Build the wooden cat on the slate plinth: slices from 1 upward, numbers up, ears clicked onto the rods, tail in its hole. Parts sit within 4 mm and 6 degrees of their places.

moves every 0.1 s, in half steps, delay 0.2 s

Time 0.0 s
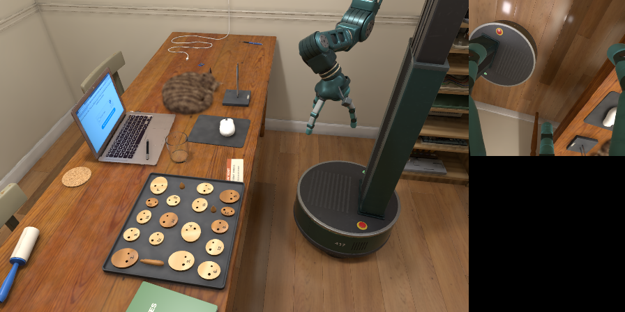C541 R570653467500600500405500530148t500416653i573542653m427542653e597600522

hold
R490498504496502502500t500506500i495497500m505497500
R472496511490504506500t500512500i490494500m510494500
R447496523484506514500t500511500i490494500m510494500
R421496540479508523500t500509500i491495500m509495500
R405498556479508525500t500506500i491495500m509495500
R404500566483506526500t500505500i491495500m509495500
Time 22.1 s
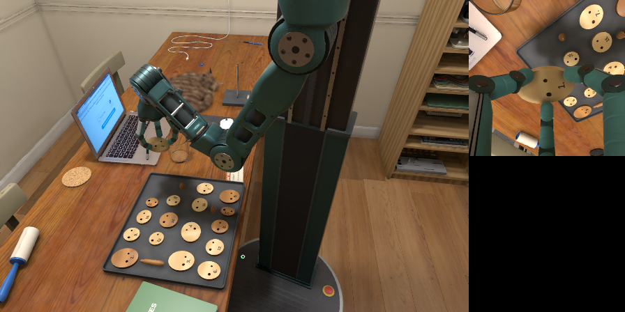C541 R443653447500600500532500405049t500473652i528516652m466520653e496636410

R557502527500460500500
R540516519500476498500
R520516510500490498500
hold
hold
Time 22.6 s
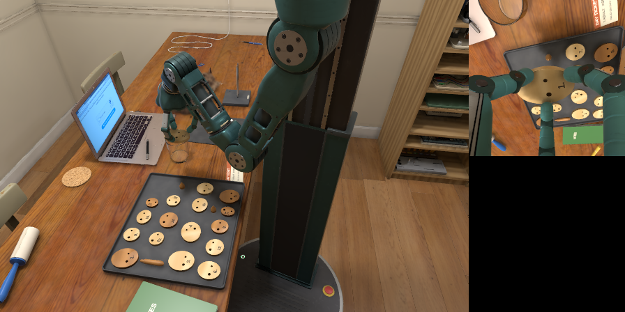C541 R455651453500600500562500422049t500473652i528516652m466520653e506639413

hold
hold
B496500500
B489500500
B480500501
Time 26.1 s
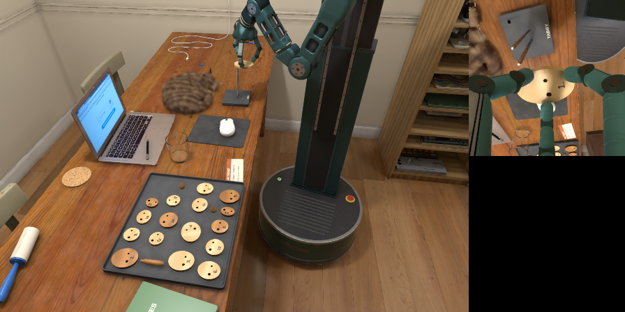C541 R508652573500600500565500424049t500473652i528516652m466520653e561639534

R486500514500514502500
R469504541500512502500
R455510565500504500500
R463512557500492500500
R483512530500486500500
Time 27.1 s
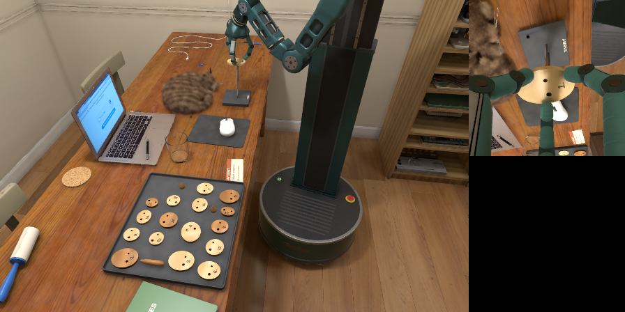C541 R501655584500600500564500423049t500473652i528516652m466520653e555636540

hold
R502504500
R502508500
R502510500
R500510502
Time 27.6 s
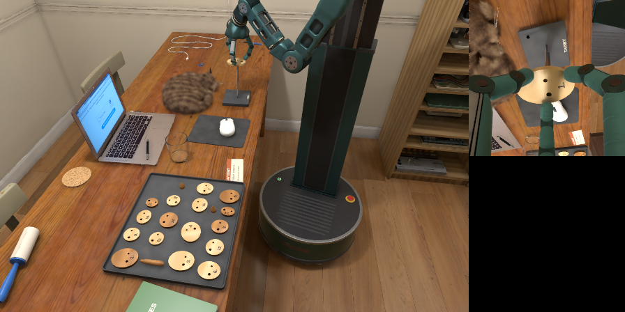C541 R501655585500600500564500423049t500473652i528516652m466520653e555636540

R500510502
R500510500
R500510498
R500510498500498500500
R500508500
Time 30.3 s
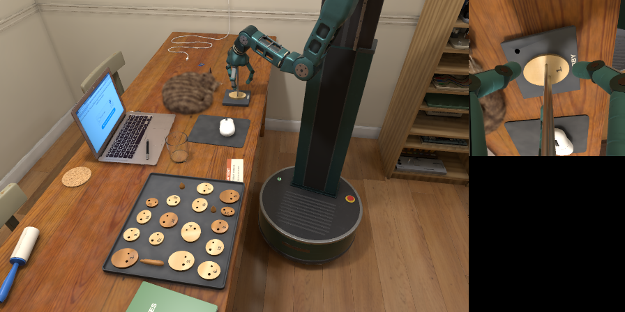C541 R501684585500600500565500424069t500457652i537521652m463521653e565640534

R500418500
R500398500t500502500i498499500m503499500
R498386498t500505500i496498500m504497500
R496388488498502500500
R487412454500504504500t500501500i498499500
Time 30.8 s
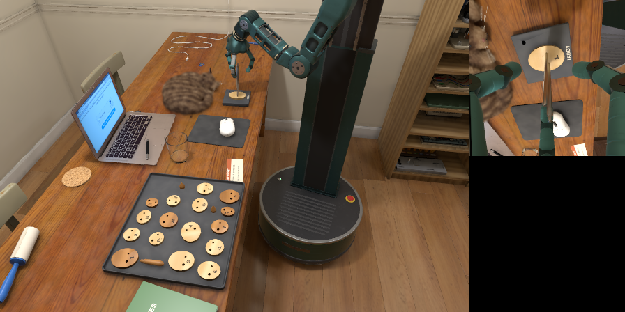C541 R501667585500600501565501424068t500458652i537521652m464521653e561639536

R476442419500508510500t500504499i494496498m507496498
R472470393498512512500t500501500i498499500m502499500
R469486387496518512500t500505499i495497499m505497499
R469494387494522512500t500500501i502501501m497502501
R469498387492522512500
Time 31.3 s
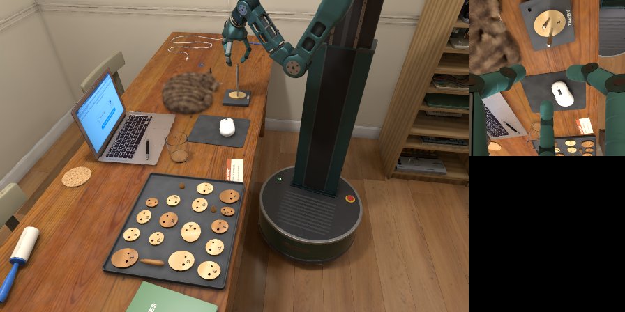C541 R496650568492600501559505420056t500463652i531518652m470517652e555637534

R469502387492522514500t500498501
R467506389492520516500
R465510389492516518500
R467516389492512520500
R469522389490512520500
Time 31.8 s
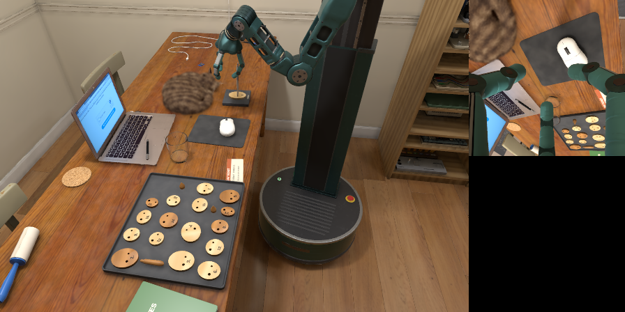C541 R487650539479598498542507410059t500462653i533519652m467519653e555639522

R471526391488514518500
R476536395486522510500
R480546400486528502500
R484552414486534494500
R488554432486534490500
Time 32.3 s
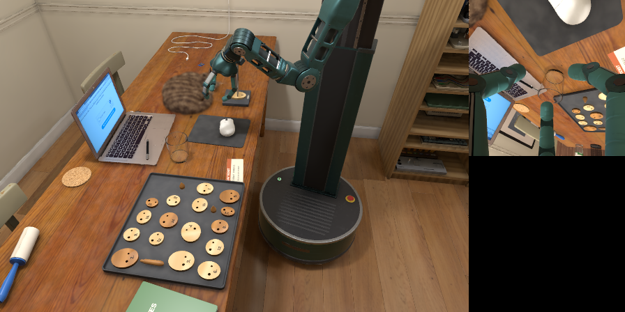C541 R479657511466594495527504404059t500462653i533519652m467519653e558639513

R493552454490524492500
R495544472494514494500
R498526486
hold
hold
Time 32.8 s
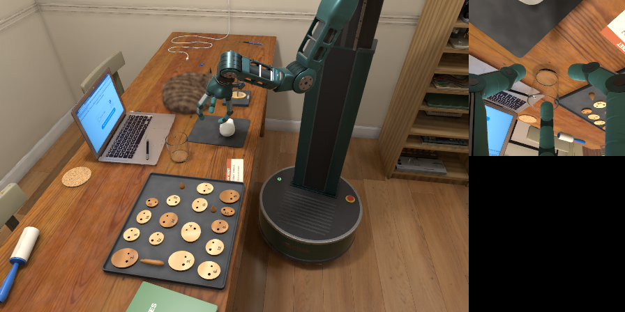C541 R477670498470595494506496400059t500462653i533519652m467519653e553637506

hold
B502500500
B507500500
B515500500
B524500500
B532500500
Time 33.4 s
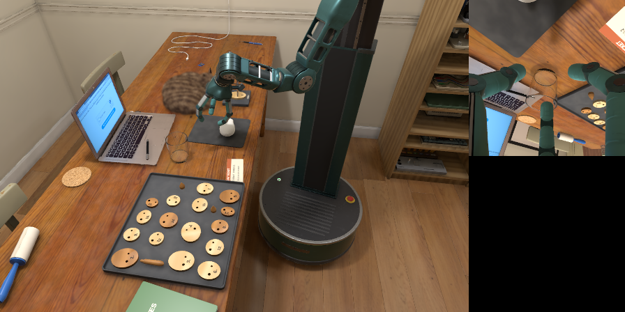C541 R476670496470595493506495400059t500462653i533519652m467519653e552637505

B540500499
B547500499
B554500499
B560500499
B564500498
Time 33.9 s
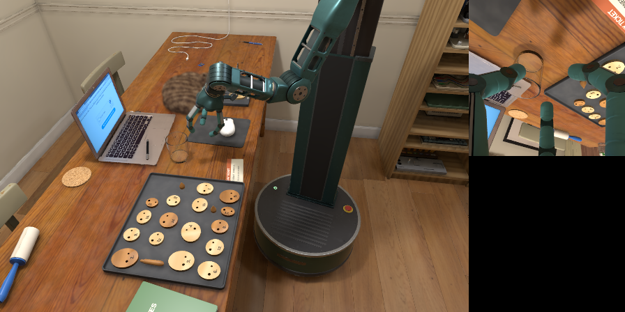C541 R469670479470595494506495400059t500462653i533519652m467519653e546637490

B568500498
B572500498
B574500498
B576500498
B576500499
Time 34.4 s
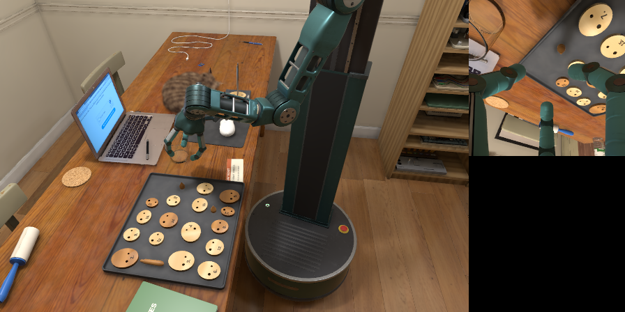C541 R455670448470595494505495400059t500462653i533519652m467519653e533637459

B576500499
B574500499
B572500498
B568500498
B564500498
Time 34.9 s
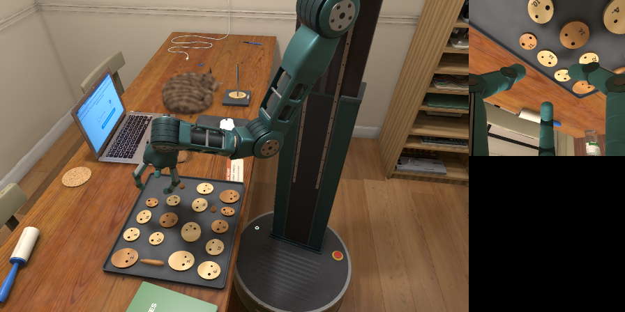C541 R439670413470595494505495400059t500462653i533519652m467519653e517637424

B558500499
B553500499
B546500499
B539500499
B531500500
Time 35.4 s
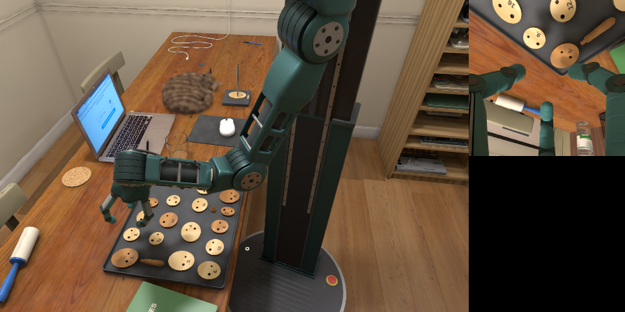C541 R427670385470595494504495400059t500462653i533519652m467519653e504637395

B523500500
B514500500
hold
hold
hold
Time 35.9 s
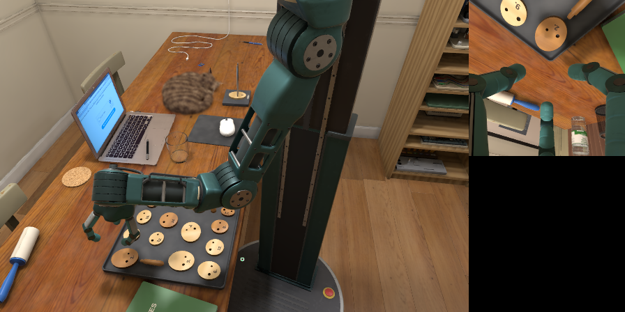C541 R422670374470595494504496400059t500462653i533519652m467519653e498637382

R500516500500500494500 B500500500
R498534494502500488500
R496554492506500480500
R496564496505500474500
R498570500505500470500
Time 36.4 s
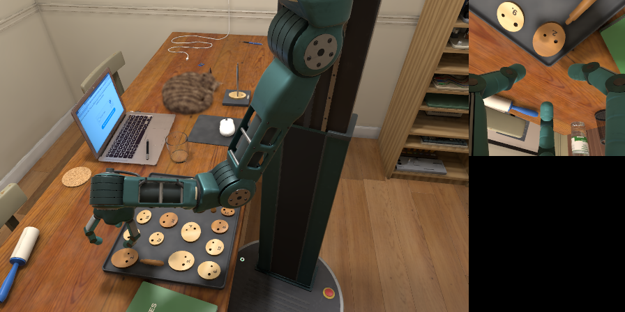C541 R422675374475597495504496400059t500462653i533519652m467519653e497636381

R498566500505500472500
R498554500505500478500
R500540500504500486500
R500522500502500492500
R500508500500500498500
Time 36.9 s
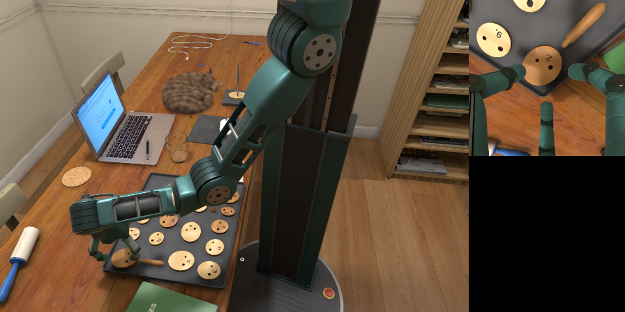C541 R422691374498600500503500400059t500462653i533519652m467519653e486630378

R500500500
hold
hold
R498510502
R496520504
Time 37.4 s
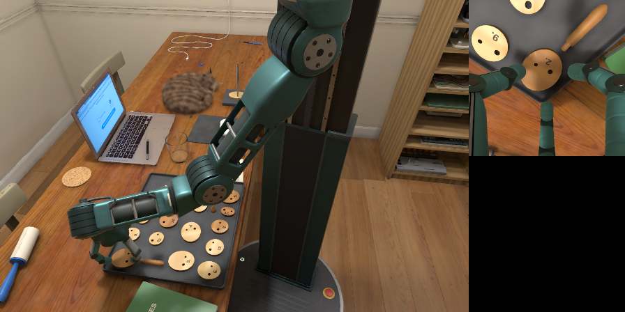C541 R422693374500600500503500400059t500462653i533519652m467519653e485629378

R496526504
R498526502
R498520502
R498514500
R500508500
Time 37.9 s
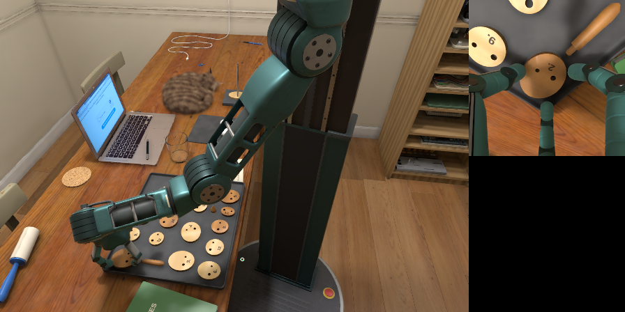C541 R421698374500600500503500400059t500462653i533519652m467519653e483628378

R500504500
hold
Rt500503500i498499500m503498500
Rt500505500i496498500m505497500
Rt500505500
Rt500506500i496498500m500500499
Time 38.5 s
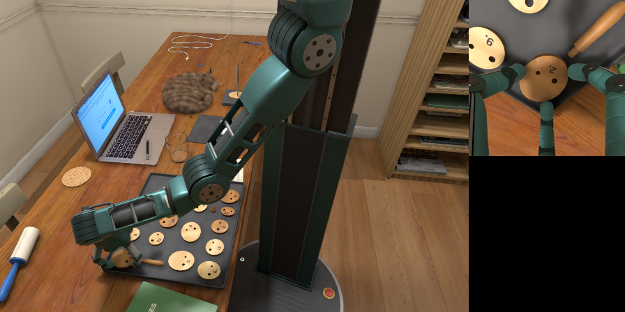C541 R421700374500600500503500400057t500463653i532518652m468518653e483628378

Rt500506500i496498500m499500500
Rt500506500i496498500
Rt500501500i499500500m501500500
Rt500505498i495497498m506497498
Rt500508497i490494497m510494497
Rt500510496i488493495m512493496
Ri488493496
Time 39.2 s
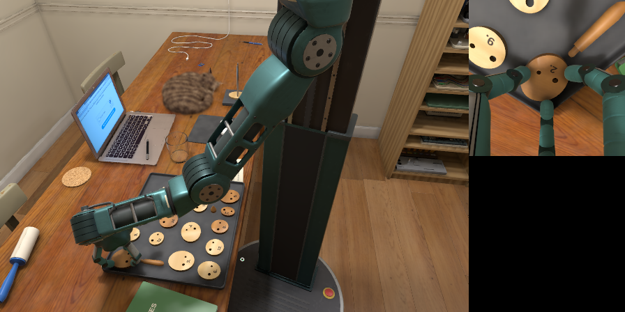C541 R421699375500600500503500400049t500469653i529517652m470517652e483628378

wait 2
R502498500
R502492500
R500472500
R500448502
R498418512500496502500
R499400526500490506500
R493394544500488508500
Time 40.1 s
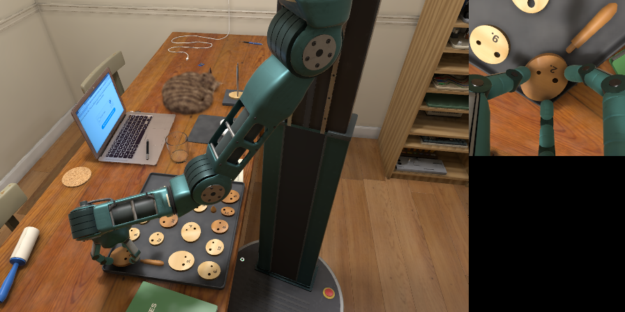C541 R421694375500600500503500400049t500469652i529517653m470517652e484629378

R487400562500488510500
R486412578502488510500
R492426592502492508500
R500438602504496504500
R508446606504502502500
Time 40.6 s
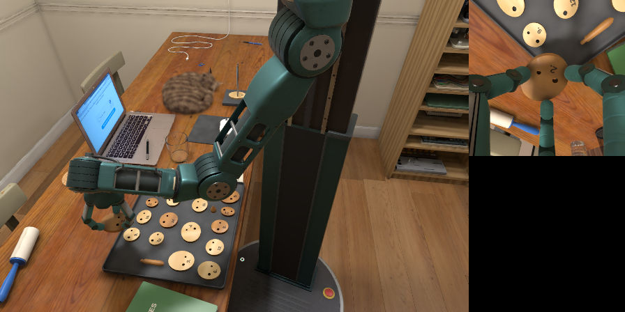C541 R419669387492600500513501401049t500469652i529517653m470517652e487632384

R519454608504504502500
R527462609504506500500
R535470611504508498500
R541472609504510498500
R548476607502510498500
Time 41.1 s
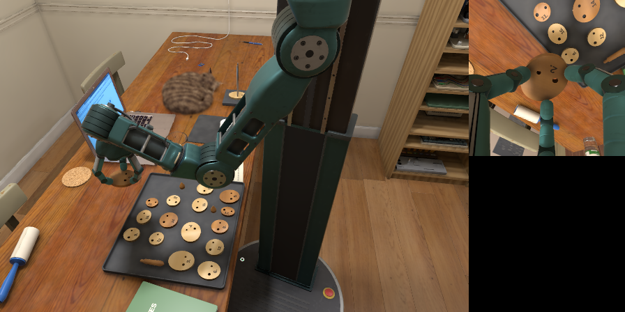C541 R422656414490599502512503401049t500469652i529517653m470517652e487632394

R552480605502512496500
R556486605500512496500
R558488603500512494500
R560490601500510494500
R562492601500512494500
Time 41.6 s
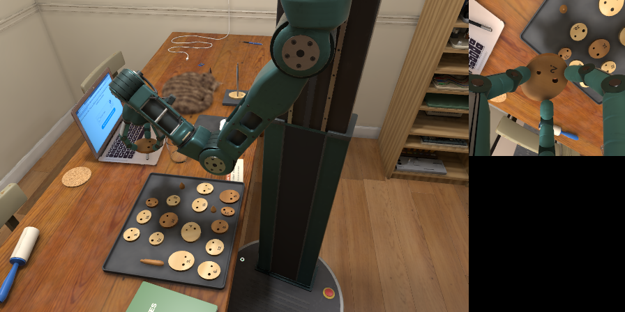C541 R435650441492600504503504400049t500469652i529517653m470517652e490633406

R564498601498514496500
R564502603498514496500
R560506603496514494500
R554510599496514494500
R542514579498510496500
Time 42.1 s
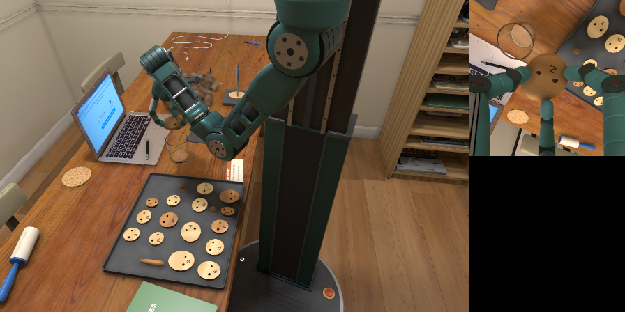C541 R451649467497600502492502400049t500469652i529517653m470517652e494632419

R527514555
R513508528
R504502510
hold
hold
